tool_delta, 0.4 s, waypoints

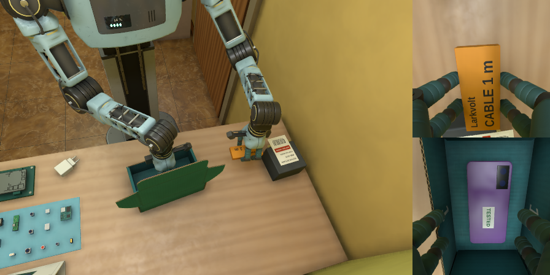R -53 827 356, 1 100 0, 39 -1 -92, 82, tips 19 -49 131, 19 49 131, -19 49 131, -19 -49 131. L 226 794 427, 0 100 0, -14 0 99, 40, tips 19 26 131, 19 -30 131, -19 -27 131, -19 29 131. Base. Camera 915, 9 86 51, 99 -11 0

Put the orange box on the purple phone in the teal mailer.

R366426479500499478499t500500500i500500500m500500500r500500500 L666514484500500483486t500491498i500514497m500514497r500487497 B500500500
